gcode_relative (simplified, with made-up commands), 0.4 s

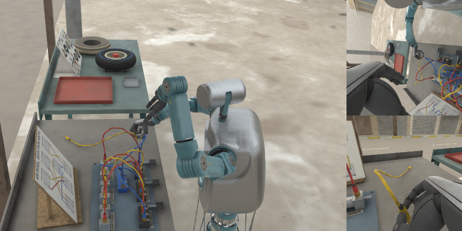R 518 -198 961, 25 57 -78, 90 -44 -3, 2, tips 18 35 106, 19 59 108, 6 45 63. L 388 276 1392, 58 5 -81, 0 100 6, 96, tips 15 12 123, 21 -106 124, 4 -106 125. Base. Camera 198 1617 2153, 6 -87 -49, -99 -11 7

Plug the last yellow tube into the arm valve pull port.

T1 G91 G1 X-21.8 Y77.6 Z-11.5 A10.8 B-5.8 C8.5 S0.0
